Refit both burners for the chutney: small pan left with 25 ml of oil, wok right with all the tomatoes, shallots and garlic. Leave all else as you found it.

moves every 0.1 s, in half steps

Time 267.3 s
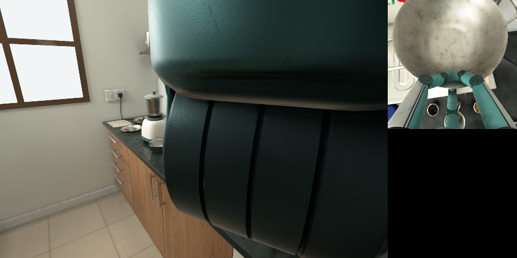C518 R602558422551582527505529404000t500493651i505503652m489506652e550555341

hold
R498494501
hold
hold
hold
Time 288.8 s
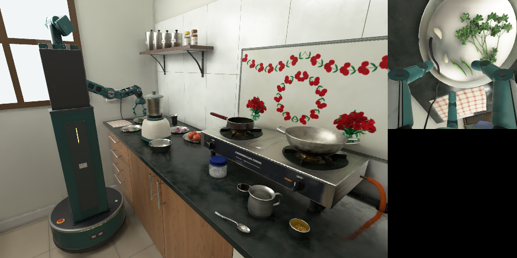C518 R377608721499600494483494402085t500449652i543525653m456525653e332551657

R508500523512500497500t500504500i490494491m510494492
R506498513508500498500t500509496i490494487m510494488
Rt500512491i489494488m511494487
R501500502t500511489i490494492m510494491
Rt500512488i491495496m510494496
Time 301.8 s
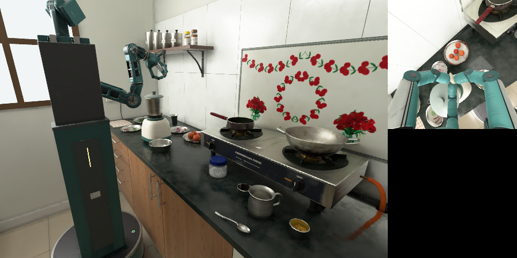C518 R462515561556580524457552427009t500486636i511506636m490506636e420545533

B424500500
B424500499
B423500499
B423500499
B423500499
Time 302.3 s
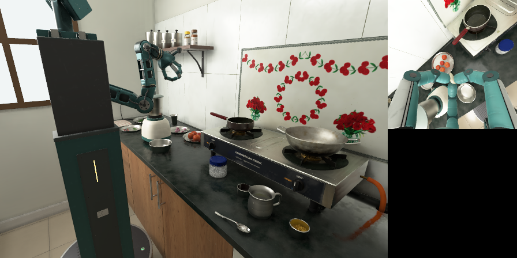C518 R487515527556580524457552427009t500486636i511506635m490506636e444545500

B424500499
Rt500503498i493495494m506497496 B424500499
B425500500
B426500500
B428500499
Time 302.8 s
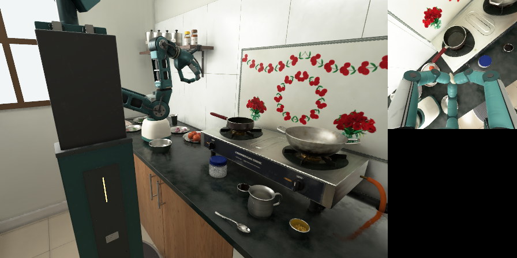C518 R510515494556580524457552427009t500487636i511506635m490506636e468545466

B429500499
B431500499
B433500499
B435500499
B436500500
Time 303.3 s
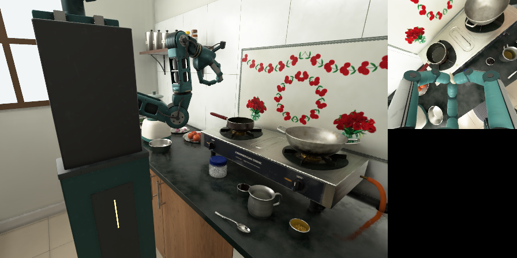C518 R532515463556580524456552427009t500487636i511506635m490506636e489545436

Ri493494494m506497496 B439500500
Ri493494494m506497496 B442500500
Ri493494494m506497496 B446500499
Ri493494494m506497496 B448500499
Ri493494494m506497496 B451500499
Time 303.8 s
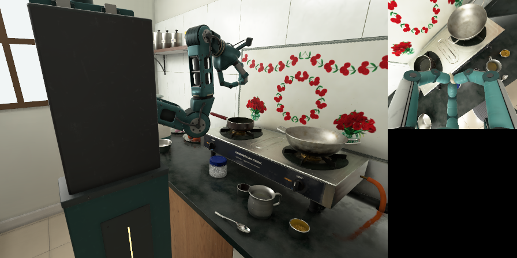C518 R550515438556580524456552427009t500487636i511506635m490506636e507545411

Ri493494494m506497496 B455500500
Rt500504497i493494494m506497496 B459500500
Ri493494494m506497496 B462500500
Ri493494494m506497496 B466500500
Rt500503498i493494494m506497496 B470500500
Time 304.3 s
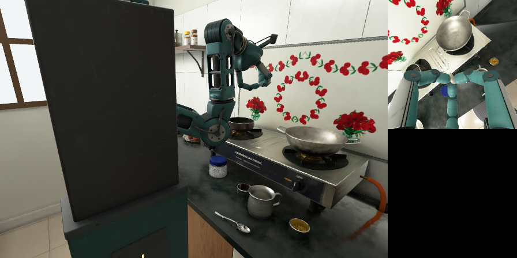C518 R563515420556580524456552427009t500487635i511506635m490506636e520545393

Ri493494494m506497496 B474500500
Ri493494494m506497496 B478500499
Ri493494494m506497496 B481500500
Ri493494495m506497496 B486500500
Ri493494495m506497496 B490500500
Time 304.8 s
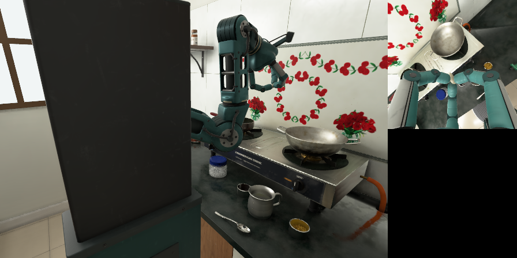C518 R569515411556580524456552427009t500487636i511506635m490506636e526545384

Ri493494495m506497496 B495500500
Ri493494494m506497496
Ri493494494m506497496
Ri493494494m506497496
Ri493494494m506497496
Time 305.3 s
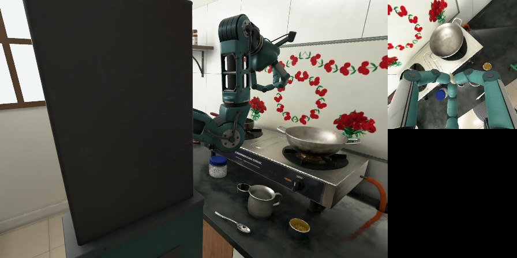C518 R570515410556580524456552427009t500487636i511506636m490506636e527545383

Ri493494494m506497496
Ri493494494m506497496
Ri493494494m506497496
Ri493494494m506497496
Ri493494494m506497496
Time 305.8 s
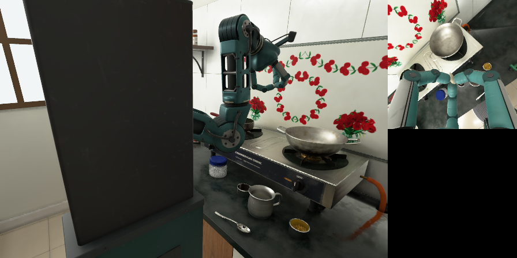C518 R570515410556580524456552427009t500487636i511506635m490506636e527545383

Ri493494494m506497496
R507506502i493494494m506497496
R522522511i493494494m506497496
R538540519i493494494m506497496
R555556528i493494495m506497496
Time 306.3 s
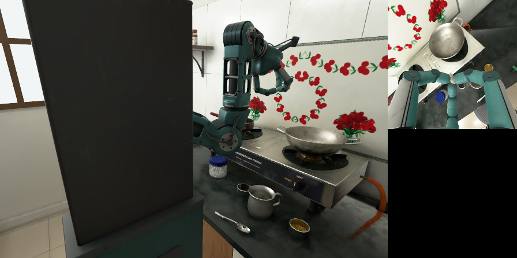C518 R574520412556580524456552427009t500487636i511506635m490506636e525548384

R565568534i493494495m506497496
R569572533i493494494m506497496
R571572533i493494494m506497496
R571572533i493494494m506498496
R567570534i493494494
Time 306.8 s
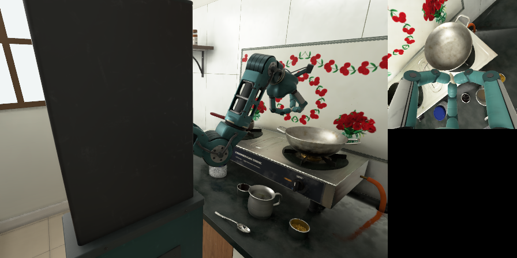C518 R593539421555580523456552427009t500487636i511506636m490506636e519557386

R562564531i493494494
R553554527i493494494
R538540519502498499500i493494494
R526526514i493494494
R518516505i493494494m506498496
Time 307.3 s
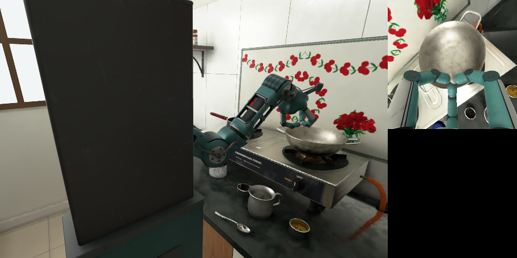C518 R605552427555580524456552427009t500487636i511506635m490506635e518558387

R509510504i493494494m506498496
Ri493494494m506498496
R501500502i493494494m506498496
Ri493494494m506498496
Ri493494494m506498496
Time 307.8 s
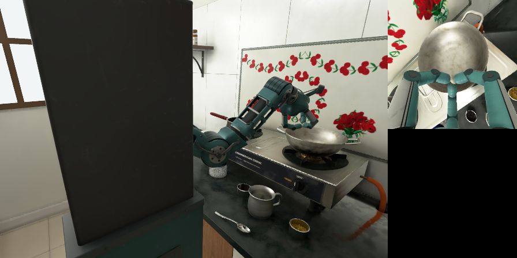C518 R607553428555580524456552427009t500487636i511506635m490506635e518558387

R502500501501504502500i493494494m506498496
R514504507500508508500i493494494m506498496
R528510513502514514500i493494494m506498496
R540514518503522520500i493494494m506498496
R547524520503526526500i493494495
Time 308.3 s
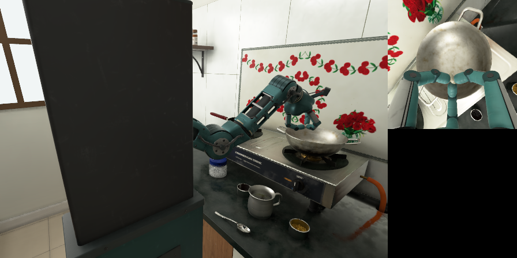C518 R612555430549585520444548433009t500487636i511506635m490506635e522551390

R550536524503526526500i493494495
R547552520503522520500i493494494m506498496
R535570515503514512500i493494494m506498496
R521576509501506504500i493494494m506498496
R514564505i493494494m506498496
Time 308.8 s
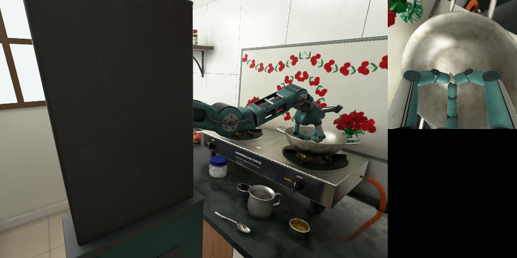C518 R622570435537592515427539444009t500487636i511506635m490506635e527537395

R509546504i493494494m506498496
R505530503i493494495
R502518501i493494495
Ri493494495
Ri493494494m506498496
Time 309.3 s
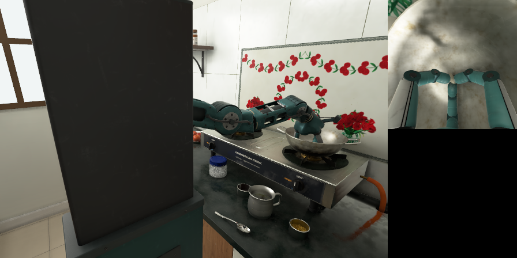C518 R624578436538591515427539444009t500487636i511506636m490506635e527536395

Ri493494494m506498496
Ri493494494m506498496
Rt500502499i495496497m504499498
Rt500501500i499499500m501500500
R500498500t500499500i501500500m499500500
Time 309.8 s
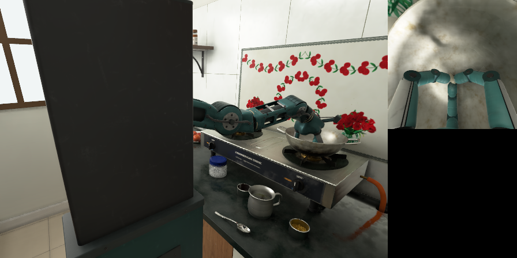C518 R624578436538591515427539444009t500486636i511506636m490506636e527536395

R500496500t500498500i501501500m499501500
R498488499t500498499i501501499m498501499
R493468498t500497499i502501499m497502499
R486448495t500493500i506503500m493504500
R475424492500498500500t500488501i511506501m489507501
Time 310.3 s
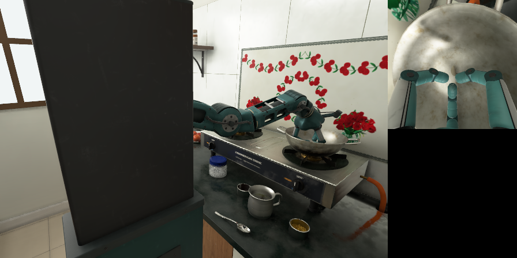C518 R622572435538591515427540444017t500482635i514508636m486508635e526538395

R462412492500494500500t500485503i514508502m485508503
R448412491500488500500t500485507i516509509m484509509
R436420493500482500500t500485514i513508513m487508513
R423432492500478500500
R415440492500474500500i506504507m494504507
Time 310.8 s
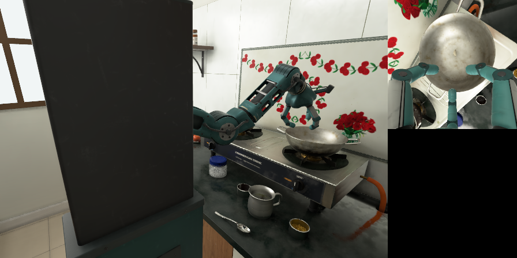C518 R608550433537591520435541436063t500459649i534520648m466520648e524544393

R411444493500472500500
R409444494500472500500t500498501m498501502
R411448493500472500500t500500499
R412448495500472500500t500499500
R412446495500472500500t500499500
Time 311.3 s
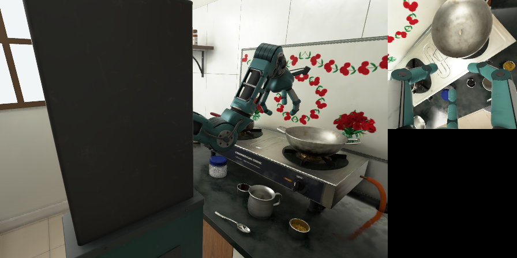C518 R584535432533590529454543422069t500458651i538522651m462522651e524548391

R412444495500472500500
R411444493500472500500
R415448494498472501500
R428456495498476501500
R448468498501482502500
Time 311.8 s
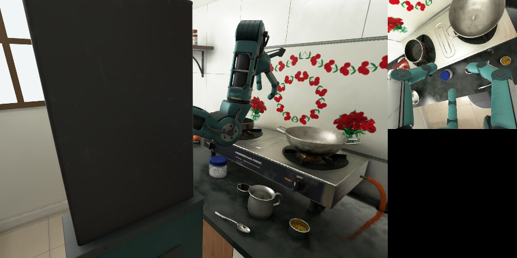C518 R561522430527589536475543413070t500457651i538522651m463522651e526542390

R475482499501490502500
hold
R500500500
hold
hold
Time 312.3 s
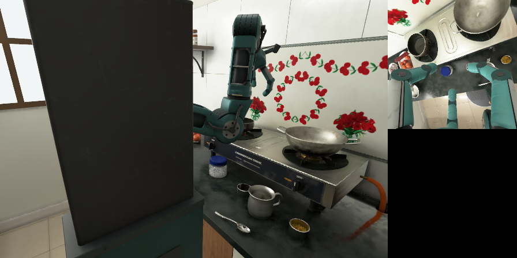C518 R558520430525589537478543412070t500457651i538522651m463522651e527540389

B504500500
B510500500
B516500500
B522500500
B528500500
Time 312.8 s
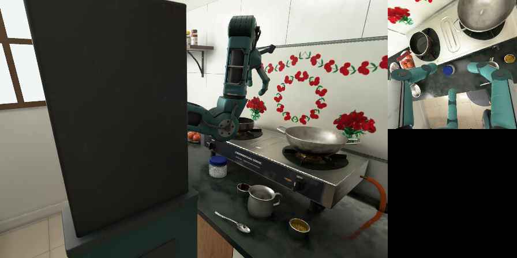C518 R554520435525589537478543412070t500457651i538522651m463522651e523540394

B533500500
B539500499
B544500499
B549500499
B553500500
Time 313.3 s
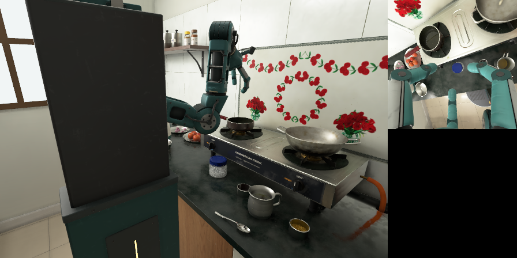C518 R542520452525589537478543412070t500457651i538522651m463522651e511540412

B557500500
B562500500
B565500499
B568500499
B570500499
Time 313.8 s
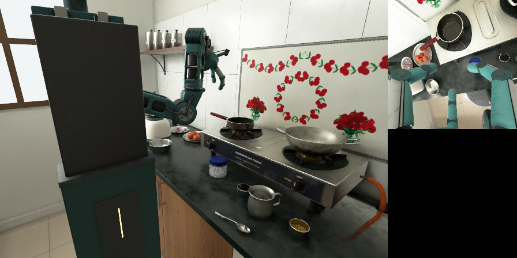C518 R523520480525589537478543412070t500457651i538522651m463522651e492540439

B571500499
B573500499
B574500499
B575500500
B575500500
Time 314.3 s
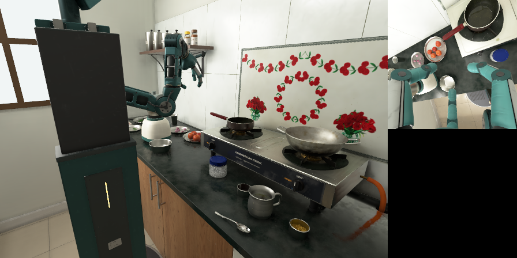C518 R500520512525589537478543412070t500457651i538522651m463522651e469540471

B574500499
B573500499
B571500499
B569500499
B566500499
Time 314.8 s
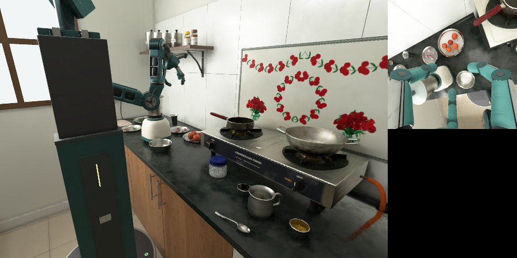C518 R478520544525589537477543412070t500457651i538522651m463522651e447540503

B563500500
B560500500
B557500500
B552500499
B548500499
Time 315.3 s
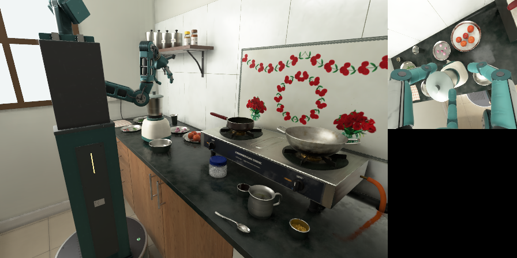C518 R460520570526589537477542412070t500457651i538522651m463522651e429540529

B543500500
B537500500
B531500500
B526500499
B521500500
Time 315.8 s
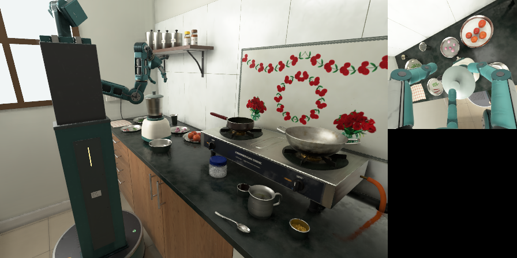C518 R450520585526589537477542412070t500457651i538522651m463522651e419540545

B514500500
B508500500
hold
hold
B501500500
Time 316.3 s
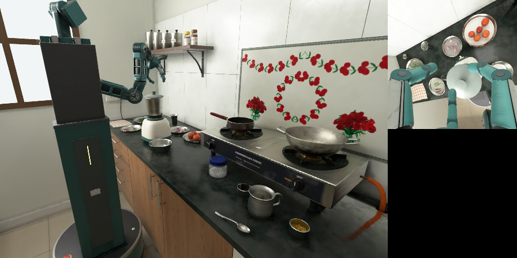C518 R447520588526589537477543412070t500457651i538522651m463522651e416540548

B503500500
B504500500
B505500500
B506500500
B507500500
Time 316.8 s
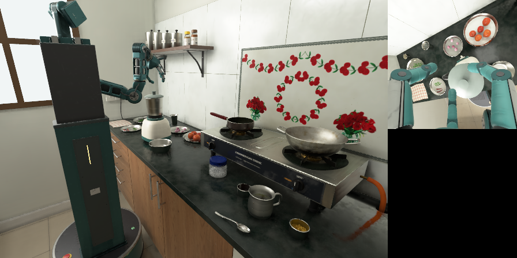C518 R446520590526589537477543412070t500457651i538522651m463522651e415540550

B507500500
B508500500
B509500500
B510500500
B510500500
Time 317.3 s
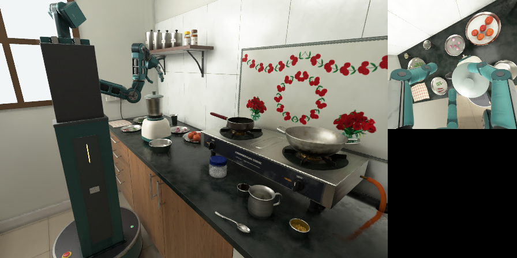C518 R444520594526589537477543412070t500457651i538522651m463522651e412540554

B510500500
B510500500
B511500500
B511500500
B511500500
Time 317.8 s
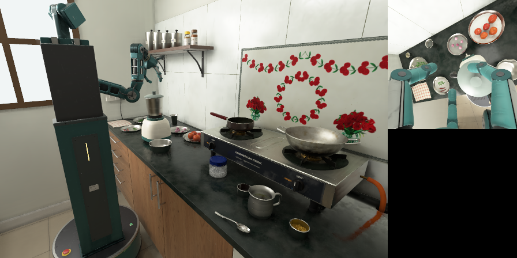C518 R440520598526589537477543412070t500457651i538522651m463522651e409540558

B511500500
B511500500
B510500500
B509500500
B509500500
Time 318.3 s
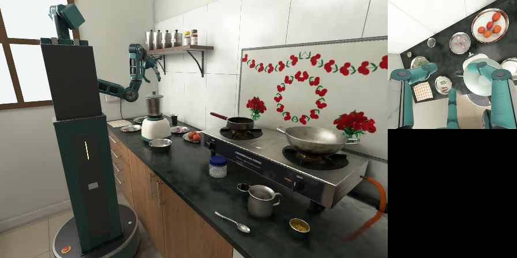C518 R437520603526589537477543412070t500457651i538522651m463522651e406540563

B509500500
B508500499
B507500499
B506500500
B505500500
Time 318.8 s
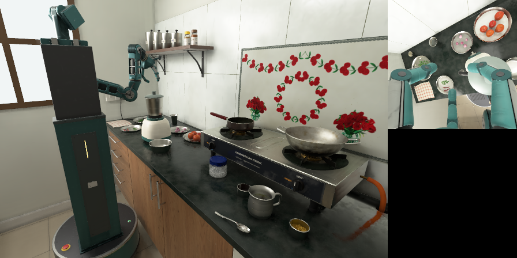C518 R435520606526589537477543412070t500457651i538522651m463522651e404540566

B504500500
B503500500
B503500500
hold
hold
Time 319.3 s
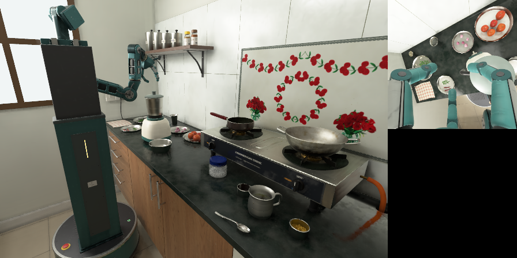C518 R434520608526589537477543412070t500457651i538522651m463522651e403540568

hold
hold
B501500500
hold
B502500500
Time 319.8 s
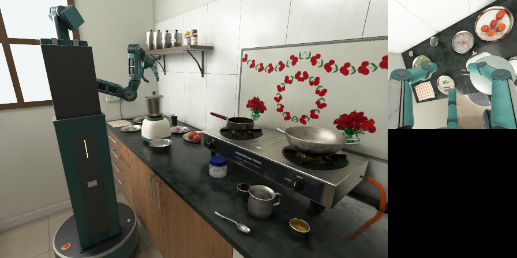C518 R434520608526589537477543412070t500457651i538522651m463522651e403540568

B502500500
B503500500
B503500500
B503500500
B504500500
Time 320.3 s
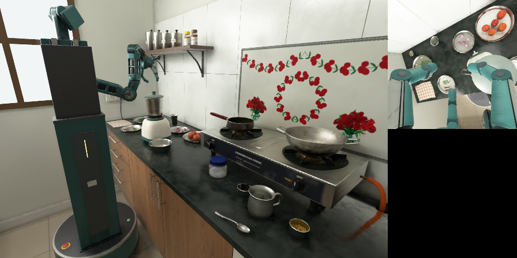C518 R433520609526589537477543412070t500457651i538522651m463522651e402540569

B504500500
B504500500
B504500500
B505500500
B505500500
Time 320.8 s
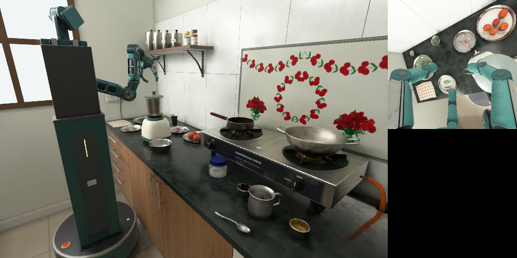C518 R432520611526589537477543412070t500457651i538522651m463522651e401540571

B505500500
B505500500
B505500500
B505500501
B506500502
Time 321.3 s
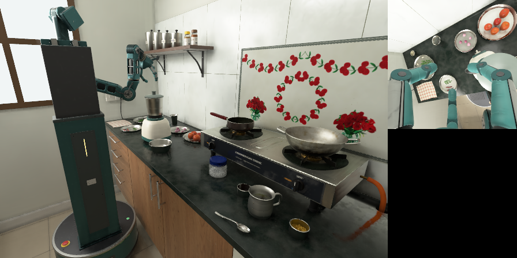C518 R431520612526589537477543413070t500457651i538522651m463522651e399540572

B507500503
B507500503
B508500504
B508500504
B507500505
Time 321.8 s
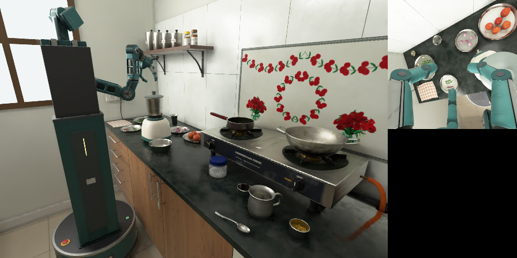C518 R430520614526589537476543413070t500457651i538522651m463522651e398540575

B507500506
B507500506
B507500507
B506500508
B506500508
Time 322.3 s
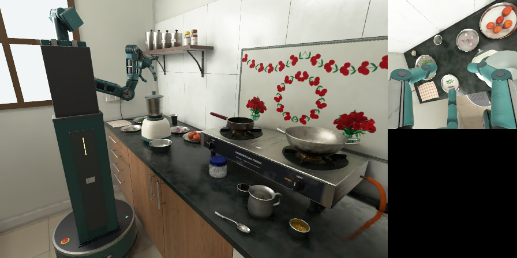C518 R428520616526589536476543413070t500457651i538522651m463522651e396540577

B506500508
B506500509
B506500510
B505500511
B505500511
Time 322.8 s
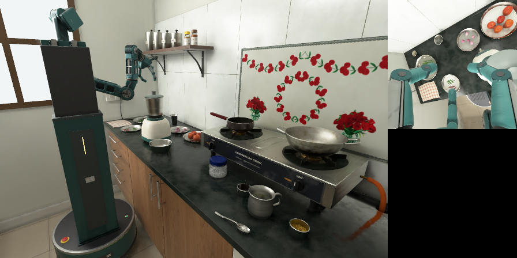C518 R427520618526589536475543413070t500457651i538522651m463522651e395540578

B505500512
B505500512
B505500513
B505501513
hold
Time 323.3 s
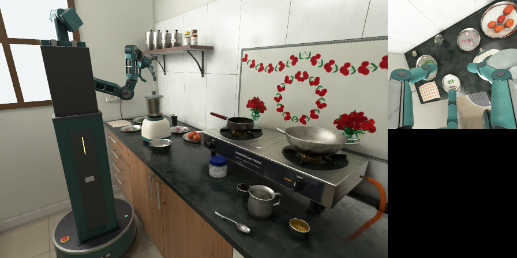C518 R427520618527589536475543413070t500457651i538522651m463522651e395540579

B504501514
B505501514
hold
hold
hold
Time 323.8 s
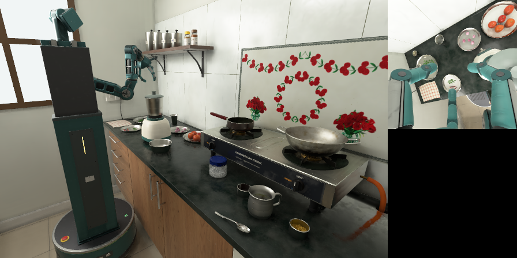C518 R426520619526589536475543413070t500457651i538522651m463522651e394540580

hold
B504501513
B505501512
B507501512
B508501513
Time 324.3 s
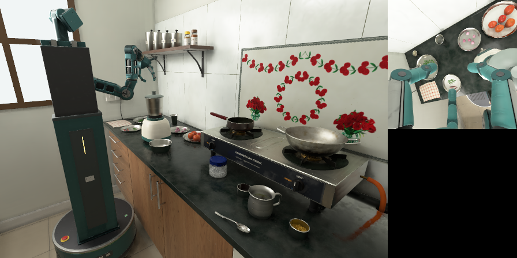C518 R426520619526589536475543413070t500457651i538522651m463522651e394540580

B509501513
B511501514
B513500514
B514500515
B515500517
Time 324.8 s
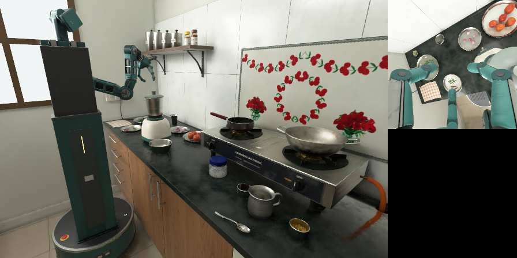C518 R425520621527589536474543413070t500457651i538522651m463522651e393540582

B515500517
B516500517
B516499517
B516500517
B516500519
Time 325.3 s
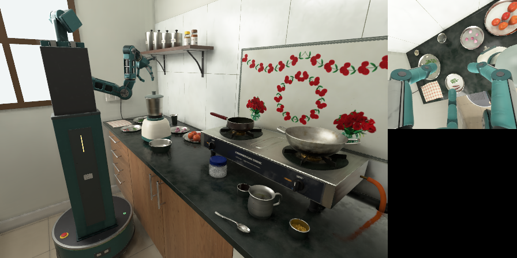C518 R422520625527589536474543413070t500457651i538522651m463522651e390540586

B517500520
R500500500 B518499522
B518499524
R499500502 B518499527
B519499530
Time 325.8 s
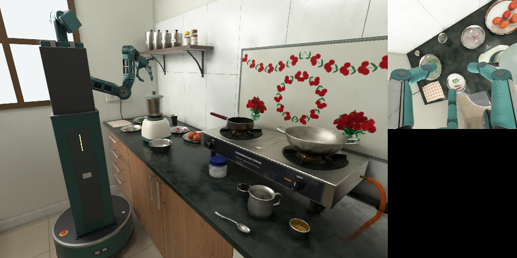C518 R421520627528589535472543414070t500457651i538522651m463522651e387540588

B519499532
B519499534
B519499536
R501500502 B518499537
B516499538
